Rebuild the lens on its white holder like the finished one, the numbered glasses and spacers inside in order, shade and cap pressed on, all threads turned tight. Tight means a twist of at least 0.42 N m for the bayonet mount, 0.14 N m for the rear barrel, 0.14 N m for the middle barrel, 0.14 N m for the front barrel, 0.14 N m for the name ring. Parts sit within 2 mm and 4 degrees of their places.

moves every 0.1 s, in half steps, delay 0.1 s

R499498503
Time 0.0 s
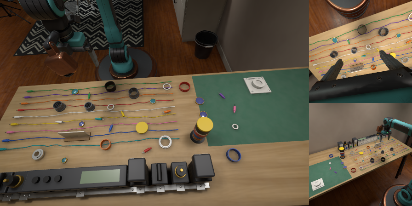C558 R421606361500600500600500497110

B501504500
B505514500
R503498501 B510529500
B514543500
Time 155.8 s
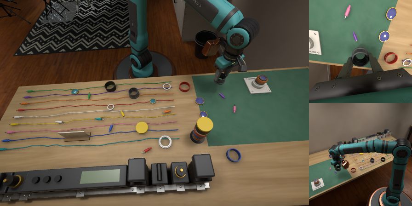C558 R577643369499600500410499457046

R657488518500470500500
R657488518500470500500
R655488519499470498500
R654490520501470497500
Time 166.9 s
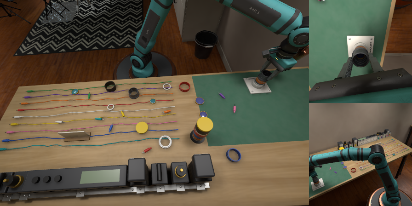C558 R633648374500600500483500599047

R498498501500658500500
R499498503500658500500
R499498503500660500500
R498498501498660501500
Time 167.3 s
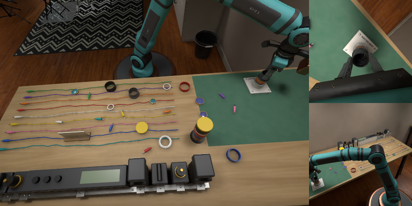C558 R633648374500600500562500579047

R498498501500660500500
R498498501500660500500
R498498501500660500500
R498498501498660501500
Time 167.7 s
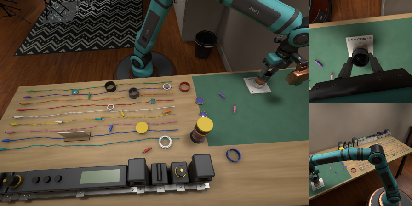C558 R633648374500600500600500507047

R498498501499660503500
R498498501501658502500
R498498501500658500500
R498498501500658500500
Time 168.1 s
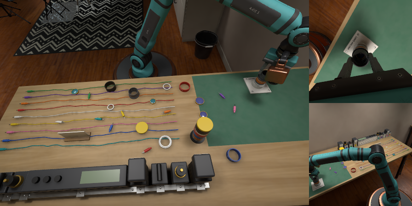C558 R633648374500600500572500430046

R498498501501660502500
R498496501501652502500
R498496501500614500500
R496496502500568500500
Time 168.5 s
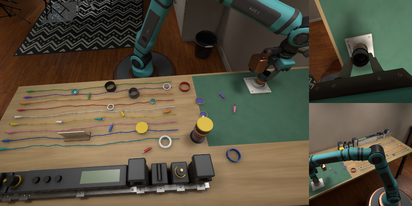C558 R633648374500600500497500400047

hold
hold
hold
hold
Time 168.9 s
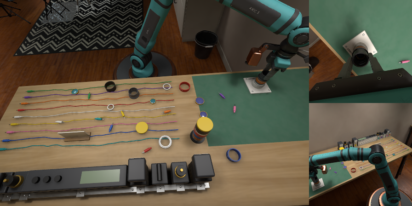C558 R633648374500600500468500405046

R498496501500454500510
R498496501500406500508
R499496503500366500500
R499498503500348500500
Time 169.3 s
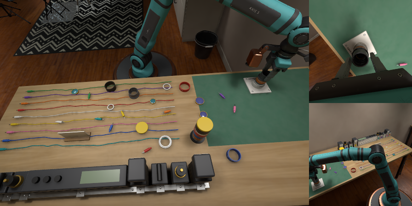C558 R633648374500600500492500400055

R499498503500342500500
R499498503500342500500
R498496501500340500500
R496496502499340498500
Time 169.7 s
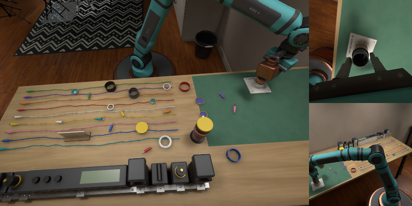C558 R633648374500600500560500420055

R496496502499340498500
R496496502499342498500
R499496503499342498500
R499496503500342500500
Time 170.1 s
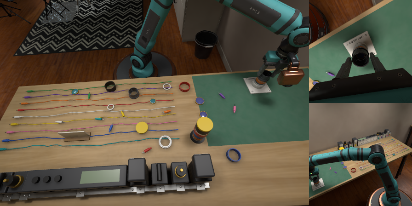C558 R633648374500600500600500491055

R499496503500340500500
R498498501500340500500
R498498501502340499500
R498498501502340499500
